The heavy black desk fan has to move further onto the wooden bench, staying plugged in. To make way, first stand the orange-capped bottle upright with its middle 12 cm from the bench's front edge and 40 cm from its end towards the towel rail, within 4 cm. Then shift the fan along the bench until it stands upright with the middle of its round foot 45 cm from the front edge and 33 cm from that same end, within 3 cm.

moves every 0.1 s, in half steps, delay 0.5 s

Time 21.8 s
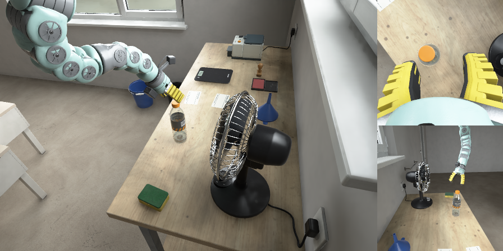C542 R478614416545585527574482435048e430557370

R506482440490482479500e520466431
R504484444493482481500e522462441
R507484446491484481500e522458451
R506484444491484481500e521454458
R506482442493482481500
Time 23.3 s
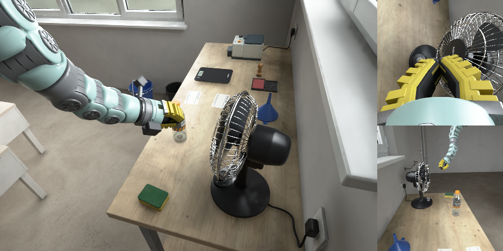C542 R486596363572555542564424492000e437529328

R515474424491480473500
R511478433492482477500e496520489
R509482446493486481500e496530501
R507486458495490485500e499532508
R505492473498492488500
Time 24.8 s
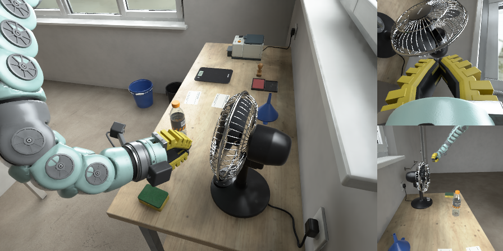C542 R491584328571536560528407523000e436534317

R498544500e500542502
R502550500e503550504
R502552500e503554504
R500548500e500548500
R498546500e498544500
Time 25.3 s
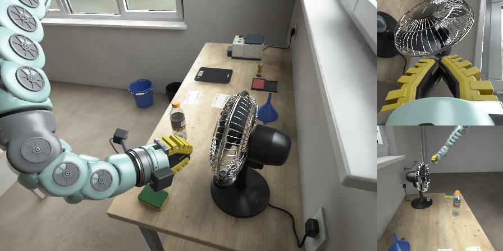C542 R491589328571536560528407523000e436539317

R500546500e500546500
R500546500e500546500
R500544500e500544498
R498544498e498544498
R500546500e500544500
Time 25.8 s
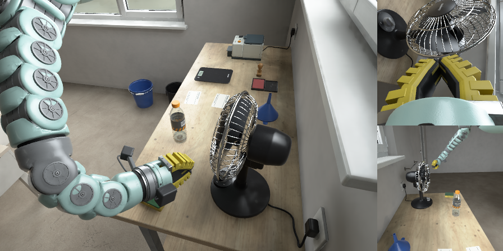C542 R491602328572536560528407523000e436552318

R500546500e500546500
R500546500e500546500
R500546500e500546500
R500546500e500546500
R500544500e500542500
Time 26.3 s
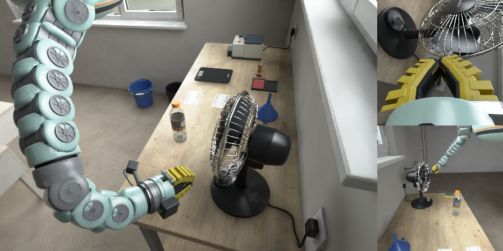C542 R491616328572536560528407523000e436566318

R500540500e500540498
R500542500e500542500
R500544500e500544500
R500546500e500546500
R500544500e500544500
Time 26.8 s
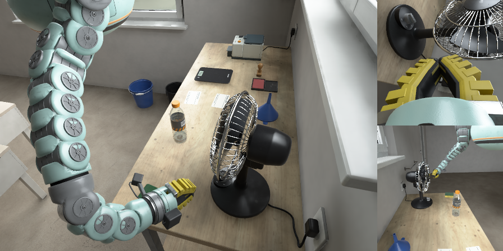C542 R491627328572536560528407523000e436576318

R500542500e500542500
R500540500e500540500
R500540500e500540500
R500540500e498540500
R500542500e500542500
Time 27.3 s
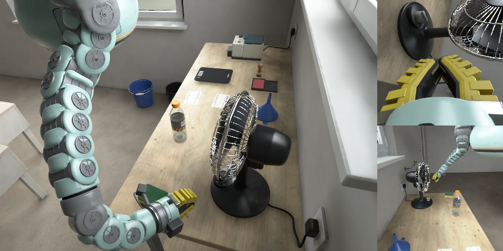C542 R491639328572536560528407523000e436588318

R500542500e500540500
R500540500e500540500
R500540500e498540500
R500538500e498538498
R500534500e495534497
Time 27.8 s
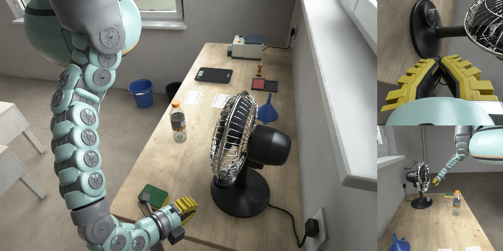C542 R491650328572536560528407523000e436599318

R500526500e497526496
R500518500e500518498
R500512498e500512500
R500506500
hold
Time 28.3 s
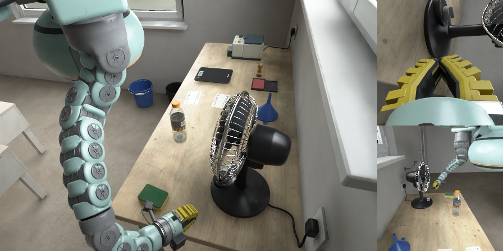C542 R491662328572536560528407523000e436612318

hold
hold
R522500510498496500500
R548498520494492503500
R573494532493488507500
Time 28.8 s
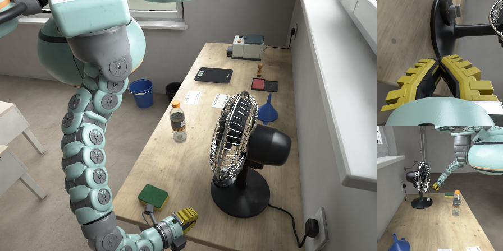C542 R491664328572536560528407523000e435614317

R586494538492486510500
R593494545492484510500
R593496545491486508500
R583498544491488506500
R568504543495488505500
R552508542496490503500
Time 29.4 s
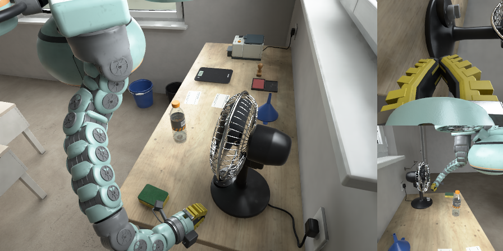C542 R503663333566541563529409528000e448612318

R542508541498494500500
R530506533500498500500
R523504526
R517502527498498500500
R516500534500496500500
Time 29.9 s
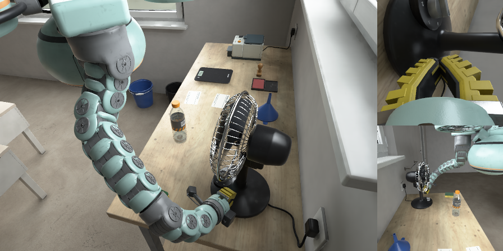C542 R525663345555548569530412538000e467612323

R521500549502492500500
R525500559502492500500
R522500555500492500500
R521500553
R522500557502494498500
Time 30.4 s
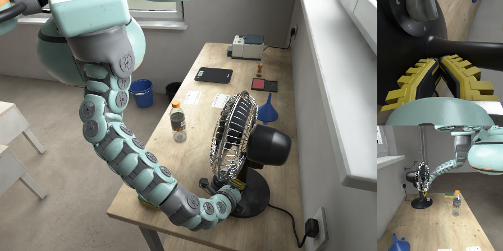C542 R531664352553549569530413539000e472613327

R520500557502492500500
R520500555502492500500
R520500555502492500500
R520500555502492500500
R522500555500494500500
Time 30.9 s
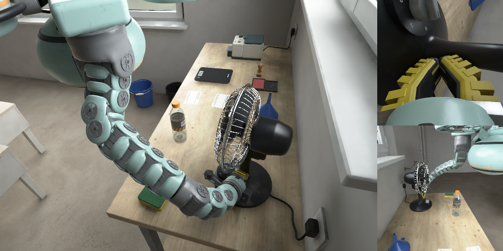C542 R535664362550549571528413541000e477613331

R521500551500494500500
R521500553500494500500
R521500553502494500500
R518500548
R512500534500498500500
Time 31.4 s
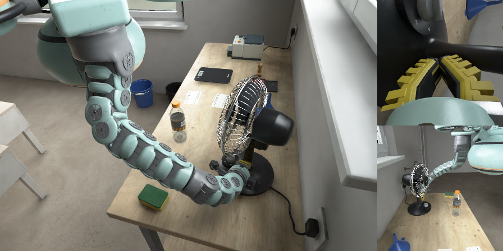C542 R540664374545549575525413542000e484615338

hold
R504500513500498500500
hold
hold
R493492497502498500540
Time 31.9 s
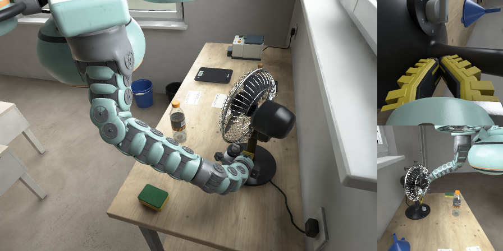C542 R544664383543548576524412542000e487617344

R484486476502498500540
R469480449502498500540
R459474428502498500540
R453468419502500500540
R451466419504498497540
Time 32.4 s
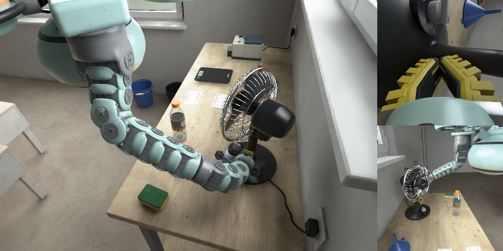C542 R545664383542549576523413543000e488617345

R446462424506496497540
R446462426506498499540
R450464436506498499540
R458468448506496497538
R468476459e477482474
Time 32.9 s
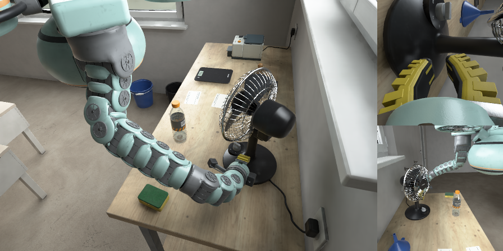C542 R535657368542547578522412542028e477610332

R477484472504498499500e486488478
R487490484
hold
hold
hold
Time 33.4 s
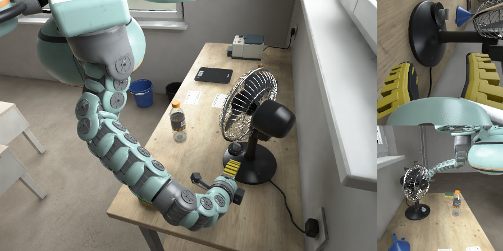C542 R523649352541544580520410539066e469606324

hold
hold
hold
hold
hold
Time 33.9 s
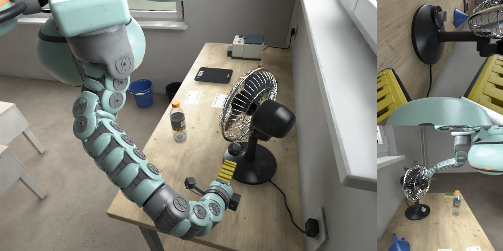C542 R520646348540542581519409538087e467604321

hold
hold
hold
hold
hold
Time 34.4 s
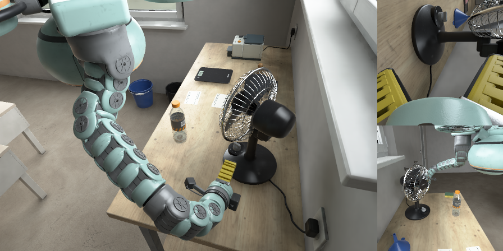C542 R520646348540542581519409538087e467604321

hold
hold
hold
hold
hold
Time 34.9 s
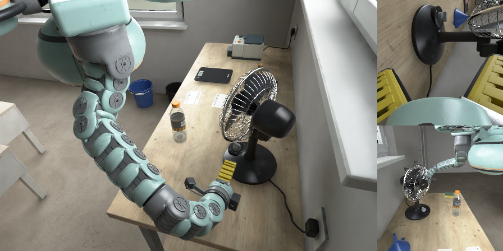C542 R520646348540542581519409538087e467604321

done
